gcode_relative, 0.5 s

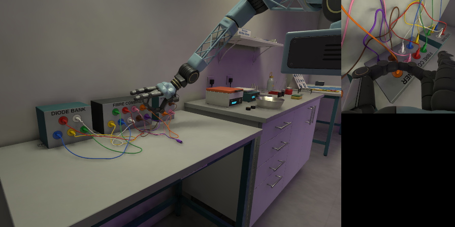R 811 -1 104, 47 60 -65, 8 70 71, 0, tips 0 -11 156, 30 107 170, 0 6 159, -30 108 170. Camera 68 702 330, 62 -74 -24, -76 -65 2

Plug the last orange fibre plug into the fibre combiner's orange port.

G91 G1 X-12.9 Y-3.5 Z4.2 A0.0 B0.0 C0.0 S23.2
M100 (thumb) 0.0 -33.9 15.8
M100 (index) 0.0 14.7 -10.9
M100 (middle) 0.0 49.2 27.2
M100 (ring) 0.0 19.4 -13.9
